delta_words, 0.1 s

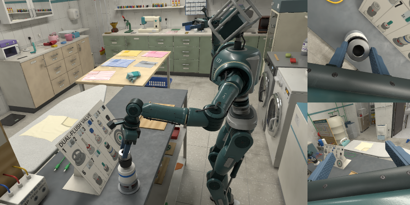R 214 245 1556, -95 7 -30, -30 -3 95, 110. L -160 610 742, -31 95 -8, -26 0 97, 48. Base. Camera 817, -3 46 89, 100 6 0

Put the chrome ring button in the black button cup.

R right 0 L left 1 down 13 tipaway 0 close 10 B500500500
